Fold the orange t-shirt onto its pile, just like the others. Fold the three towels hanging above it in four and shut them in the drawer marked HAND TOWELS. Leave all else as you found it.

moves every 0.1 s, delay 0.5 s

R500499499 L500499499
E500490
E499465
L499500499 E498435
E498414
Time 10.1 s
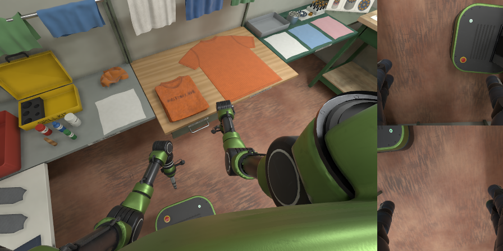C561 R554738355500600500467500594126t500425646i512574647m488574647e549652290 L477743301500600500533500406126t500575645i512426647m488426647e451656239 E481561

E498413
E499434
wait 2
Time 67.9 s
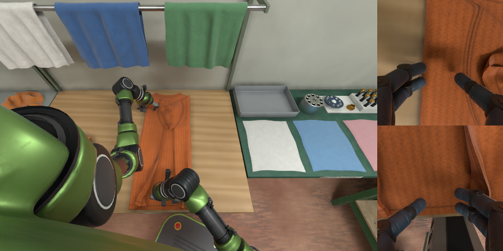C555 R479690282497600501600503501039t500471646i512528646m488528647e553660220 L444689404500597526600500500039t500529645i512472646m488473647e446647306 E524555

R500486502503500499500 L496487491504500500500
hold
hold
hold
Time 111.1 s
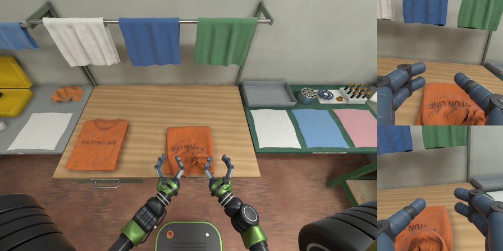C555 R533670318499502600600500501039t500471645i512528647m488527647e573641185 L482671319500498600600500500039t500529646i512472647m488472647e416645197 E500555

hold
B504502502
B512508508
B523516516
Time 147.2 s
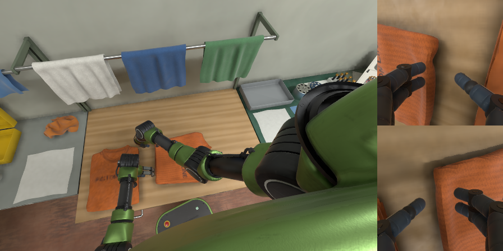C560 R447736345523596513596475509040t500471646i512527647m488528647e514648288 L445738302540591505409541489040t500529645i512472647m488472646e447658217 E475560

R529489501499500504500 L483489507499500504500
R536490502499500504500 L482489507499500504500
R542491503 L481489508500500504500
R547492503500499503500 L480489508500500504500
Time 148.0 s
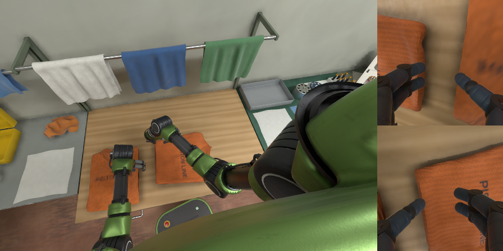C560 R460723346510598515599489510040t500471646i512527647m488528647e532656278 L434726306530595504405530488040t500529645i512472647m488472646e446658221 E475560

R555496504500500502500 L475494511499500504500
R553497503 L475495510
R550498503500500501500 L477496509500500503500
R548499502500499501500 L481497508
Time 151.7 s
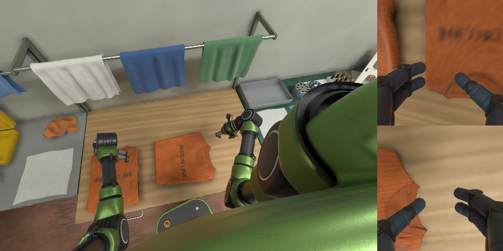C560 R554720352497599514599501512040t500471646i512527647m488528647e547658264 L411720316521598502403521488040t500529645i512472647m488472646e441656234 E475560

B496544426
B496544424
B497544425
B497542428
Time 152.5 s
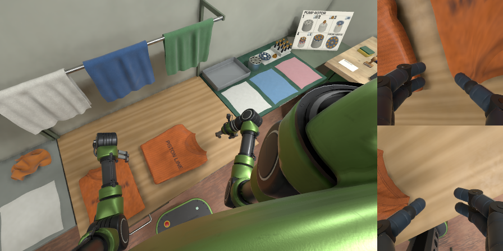C560 R554719352497599514599501512040t500471646i512527647m488528647e548658267 L411721317521598502403521488040t500529645i512472647m488472646e442656235 E475560

B498514475
L502499500 B499507489
hold
hold
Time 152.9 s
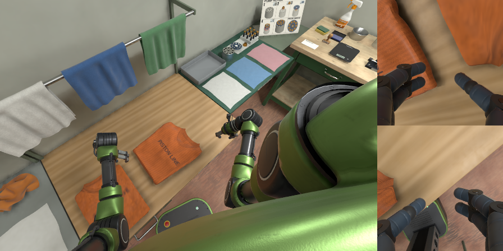C560 R555719352497599514599501512040t500471646i512527647m488528647e549658267 L411721317521598502403521488040t500529645i512472647m488472646e443656235 E475560

hold
hold
hold
hold
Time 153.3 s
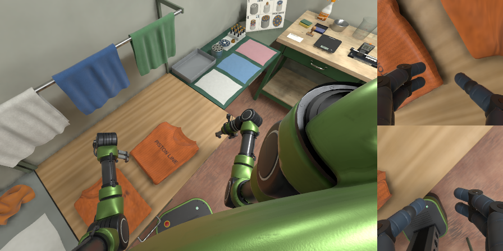C560 R555719352497599514599501512040t500471646i512527647m488528647e548658265 L411721317521598502403521488040t500529645i512472647m488472646e442656235 E475560

hold
hold
hold
R498499499
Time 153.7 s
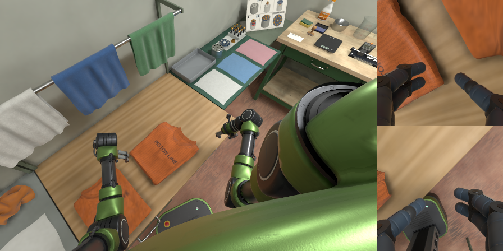C560 R554720352497599514599501512040t500471646i512527647m488528647e547658264 L411720316521598502403521488040t500529645i512472647m488472646e441656234 E475560

R495499498500499500500 L500499500500499500500
R490499497500498500500 L501499500500498500500
R484498497500497500500 L501499501500498500500
R478497496500497500500 L501499502500497500500
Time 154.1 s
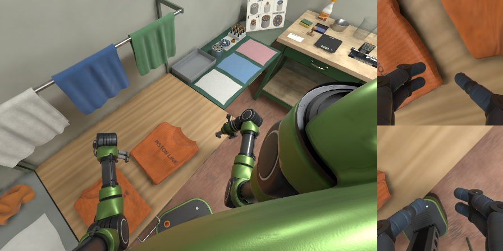C560 R554719352497599514599501512040t500471646i512527647m488528647e548658264 L411721317521598502403521488040t500529645i512472647m488472646e441656235 E475560

R472497495500496499500 L501499504500496500500
R466497493500495499500 L502498505499495500500
R460497492500493499500 L503498505499494500500
R455497490500492500500 L503498506499493500500
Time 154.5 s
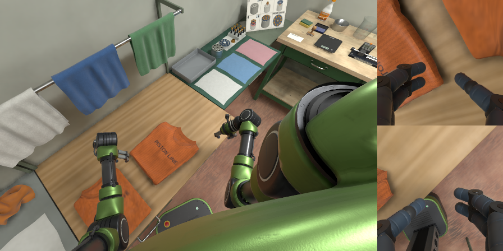C560 R552719352497599513599501513040t500471646i512527647m488528647e547658264 L411720317521598503403521487040t500529645i512472647m488472646e441656235 E475560

R452497488501492500500 L503498507499492500500
R451497486500492500500 L503497507499492500500
R451496485500492500500 L504497507499492500500
R452496484500492500500 L504497507500492500500
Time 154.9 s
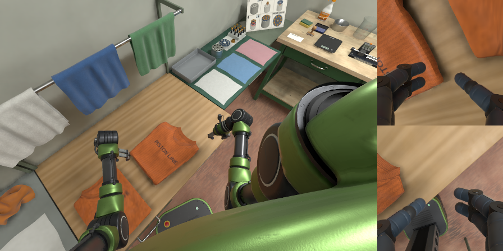C560 R542719350498599513598500519040t500471646i512527647m488528647e547658261 L412720319521598503404521482040t500529645i512472647m488472646e441656237 E475560

R452497483501492499500 L504498508500492499500
R453498481501492499500 L503498507499492499500
R454498479501492499500 L503497508499492500500
R456498477500492500500 L503497508499492500500
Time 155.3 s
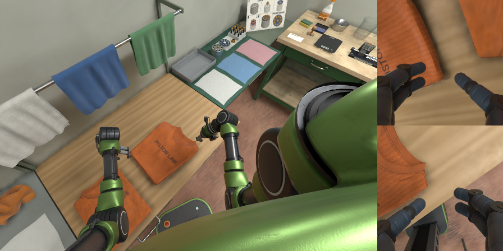C560 R525718346498599513596499528040t500471646i512527647m488528647e547658258 L413720321520598504406520472040t500529645i512472647m488472646e440655240 E475560

R458499476500492500500 L504498507499492500500
R459499474500492500500 L504497508499492500500
R459499473501492499500 L504498507499492500500
R459499472501492499500 L504497508500492500500
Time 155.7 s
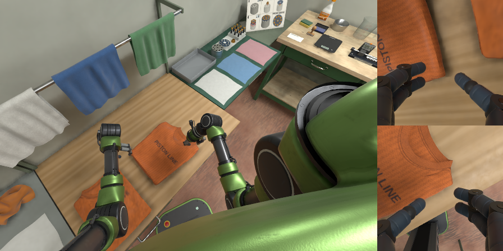C560 R508717340498599513593496538040t500471646i512527647m488528647e548658256 L414719324520598505410521463040t500529645i512472647m488472646e440654244 E475560

R459499472501492498500 L504498507499492500500
R459500471502493498500 L504498507499492499500
R459500470502493497500 L503498508499492499500
R459500469502493497500 L503497508499491500500
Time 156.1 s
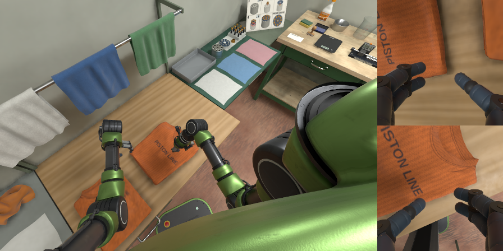C560 R492717332498599514588495547040t500471646i512527647m488528647e550658256 L415718327520598506414520454040t500529645i512472647m488472646e439652248 E475560

R460499468502492497500 L503497507499492500500
R463499469502493497500 L504497507500492500500
R467499470502493498500 L503498506500493500500
R471499473502494498500 L503498505500494500500
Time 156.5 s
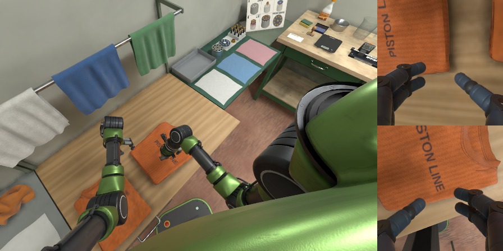C560 R477717322500599516583491554040t500471646i512527647m488528647e550658258 L417718330520598507419520445040t500529645i512472647m488472646e439651252 E475560

R476499476501495498500 L503498505499495500500
R480499480501496498500 L503498504499496500500
R485500484501497499500 L502499503499497500500
R490500488501498499500 L501499502500498500500
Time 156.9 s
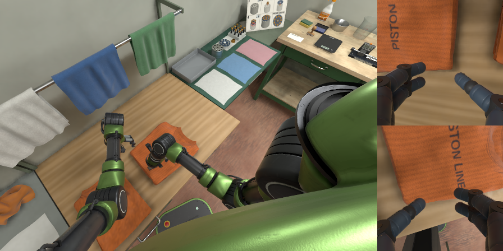C560 R465717312503598518578486561040t500471646i512527647m488528647e547658262 L418717333519598508424519438040t500529645i512472647m488472646e438649256 E475560

R494500492
L501499500500499500500
hold
L501499499
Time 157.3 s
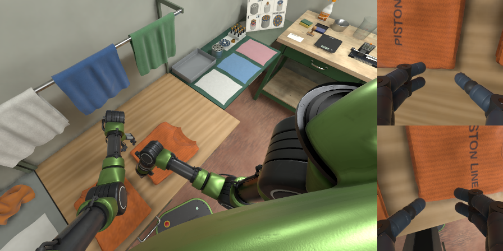C560 R456717304505598521574482565040t500471646i512527647m488528647e543658264 L418717335518598508429519433040t500529645i512472647m488472646e438647259 E475560

hold
hold
R500499499
hold
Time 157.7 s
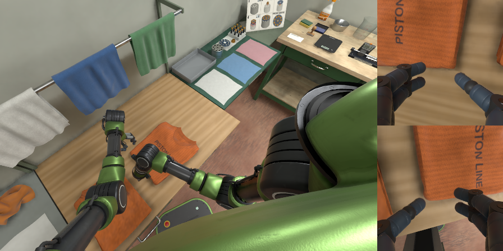C560 R453717301506597522572481566040t500471646i512527647m488528647e541658265 L419717336518598508430519431040t500529645i512472647m488472646e438647260 E475560

R500504499e499505500 L501504499e500505501
R501512499e499513500 L501512499e500513501
R501522499e499521500 L501521499e499521501
R501528499e499525500 L500528499e499524501
R501531499e499526500 L500531500e499525502
R500529499e499526500 L500529500e499525501
R501525499e499526500 L501524499e500526500
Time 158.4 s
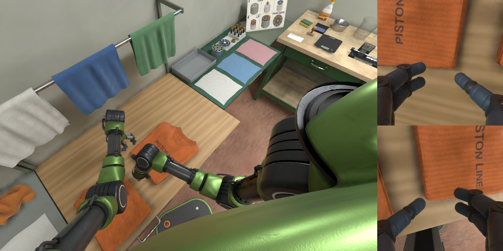C560 R453717301505597522572481566040t500471646i512527647m488528647e541658265 L419717336518598508430519431040t500529645i512472647m488472646e438647260 E475560

R500517499e499524500 L501516499e500524499
hold
hold
hold
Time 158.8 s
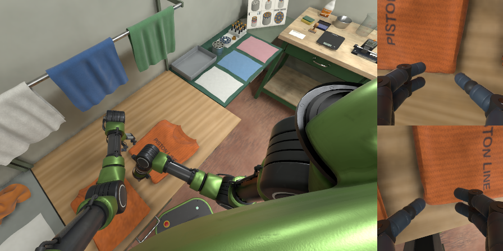C560 R453718301506597522572481566040t500471646i512527647m488528647e541658265 L419718336518598508430519431040t500529645i512472647m488472646e438647260 E475560

hold
R501500500
hold
E505500
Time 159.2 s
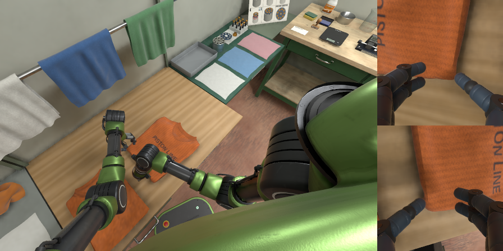C560 R453717301506597522572481566040t500471646i512527647m488528647e541658265 L419716336518598508430519431040t500529645i512472647m488472646e438647259 E475560

E525501
E557503
E590504
E615505
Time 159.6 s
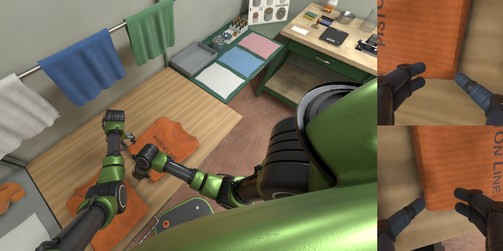C560 R453717301506597522572481566040t500471646i512527647m488528647e541658265 L419716336518598508430519431040t500529645i512472647m488472646e438647260 E475560

E626505
E621505
E599504
E564503
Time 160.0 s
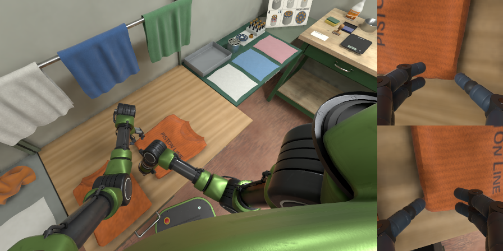C561 R463716307508597521581481556040t500471646i512527647m488528647e546658259 L434716347519598505421519441040t500529645i512472647m488472646e443646268 E483560

hold
hold
hold
hold
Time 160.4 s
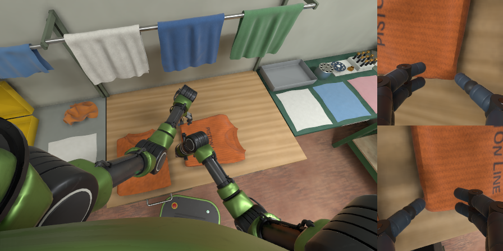C562 R507716316518597514598481508040t500471646i512527647m488528647e555658234 L502716365519598495403519488040t500529645i512472647m488472646e471646293 E513562

hold
hold
R499502499 L499502499
R498506498 L498506498
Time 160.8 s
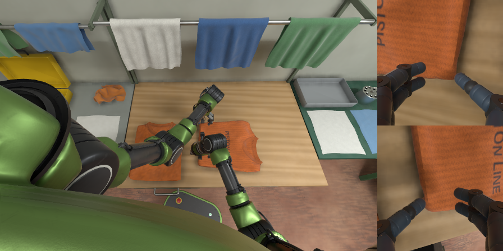C563 R522716314520597511598481492040t500471646i512527647m488528647e555657225 L524716363518598492402519504040t500529645i512472647m488472646e482646297 E522562

R497512498499499500500 L497512498
R497516498 L496516498500499499500
R497519498499499500500 L495519498
R496520498499499500500 L495520498
R496520497 L495520497
R496519497499499500500 L495519497501499500500
R497516497 L496515498
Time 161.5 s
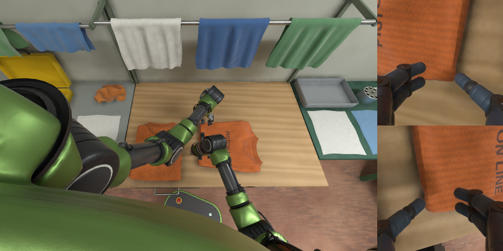C563 R521718314520597510598481493040t500471646i512527647m488528647e555657225 L524718363518598492402519504040t500529645i512472647m488472646e481646297 E522562

R498511498499499501500 L497511498
R499506499 L498506499
hold
hold
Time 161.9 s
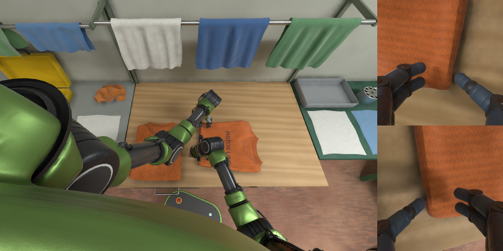C563 R520724314520598509598481494040t500471646i512527647m488528647e555657226 L523724362519598492402519503040t500529645i512472647m488472646e481646297 E522562

hold
hold
hold
R500500498 L501499499
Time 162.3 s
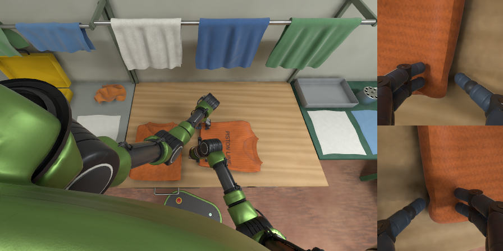C563 R519730313519598508598481495040t500471646i512527647m488528647e554657227 L521730362519598493402519502040t500529645i512472647m488472646e481646297 E522562

R501500498
hold
L500499498
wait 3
R500501500 L500501500
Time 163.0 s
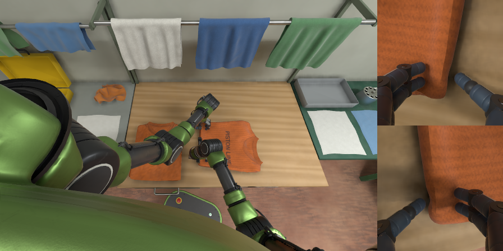C563 R519730313519598508598481495040t500471646i512527647m488528647e555657227 L521730362519598493402519502040t500529645i512472647m488472646e481646297 E522562

R499504500500501499500 L500504500
R499504500 L500506500499499500500
L500506499
L500504499
R500500499 L500503498
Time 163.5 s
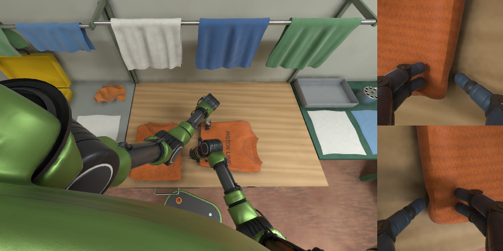C563 R519730313519598508598481495040t500471646i512527647m488528647e555657227 L521730362519598493402519502040t500529645i512472647m488472646e481646297 E522562

R500501499 L501502498
L501502498m500501500
R501501500
R501501500 L500502499
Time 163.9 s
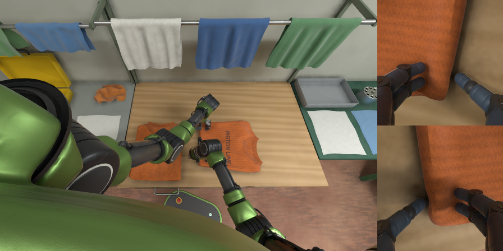C563 R519731313520598508598481495040t500471646i512527647m488528647e554657228 L521732362519598492402519501040t500529645i512472647m488472646e482645299 E522562

hold
R500501500
Lt500500501
hold
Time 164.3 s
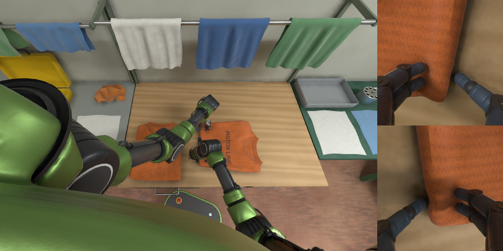C562 R519732313520598508598480495040t500471646i512527647m488528647e554657228 L522733362519598492402519501040t500529645i512472647m488472646e482645299 E522562

R500500499 Lm500500501
hold
hold
Lm500501500
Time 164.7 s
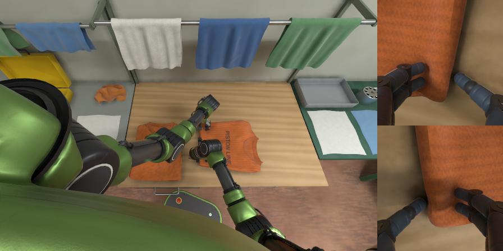C562 R520732313520598508598480495040t500471646i512527647m488528647e554657228 L522733362519598492402519501039t500529645i512472647m488472646e483644300 E522562

Lt500501501
hold
R500501500
R500503500
R500503500 Lt500501500
Rm500499500 L500502499
R501502499t500502500i500498500m500498500 L501501499500501499500t500497499i500502499m500503499
R502502499500500500500t500506499i500496499m500496499 Lt500494499i500504499m500505499
R503502499t500511497i500492498m500492498 L502502499501501499500t500489497i500508498m500509498
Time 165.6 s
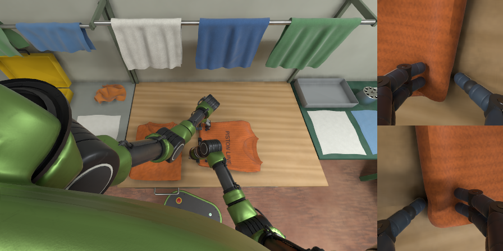C562 R520733314520598508598480495040t500471646i512527647m488528647e554657229 L522733362519598492402519501039t500529646i512472647m488472647e483644300 E522562

R503501499t500517494i500487496m500487496 L502501498t500484495i500512498m500513497
R502500499500500499500t500523490i500481494m500481494 L502500498t500484494i500513497m500514496
R502501499t500516494i500485496m500485496 L502500498500500499500t500485495i500513497m500514496
R502501499500500498500m500489498 L502501499500500498500i500510497m500511497
R502501499t500504500i500494499m500494499 L502501499500500498500t500497500i500505499m500506499
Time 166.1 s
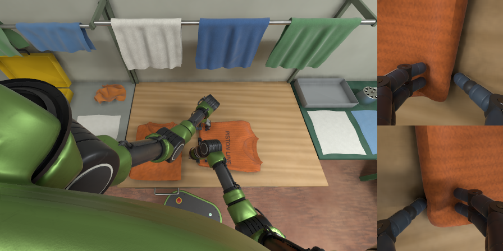C562 R519733314519598508598481495038t500472645i512527647m488527647e554657229 L522733362519598492402519502038t500528645i512473646m488473647e483644300 E522562

R502501499500500498500t500504500i500494499m500494499 L502501499500500498500t500498501
R502502499500500498500t500504500i500495499m500496499 L502502499500500497500t500499501i500503500m500504500
R503502499500500497500t500508498i500492498m500493499 L502502499500500497500t500495499i500506499m500507499
R503502499500500497500 L502501499500500497500
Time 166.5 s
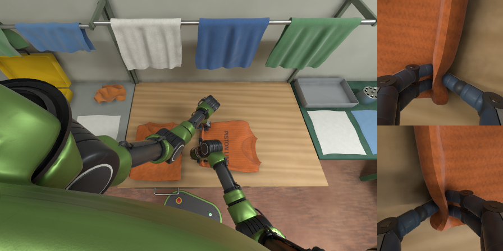C562 R520733313520598508598480495005t500491639i512513643m488514643e554657228 L523733362520598493402520503007t500510640i512485644m488486644e482645299 E522562

R503501499500500496500t500513495i500488496m500489497 L502501499500500497500t500490496i500510497m500510497
R503501499500500496500m500489496 L503502499499500496500
R503502499500501496500t500515493i500486495m500486495 L503502499499500496500t500485494i500513495m500514495
R503502499500501496500t500516492i500485494 L503502499500500496500t500485493i500514494m500515494
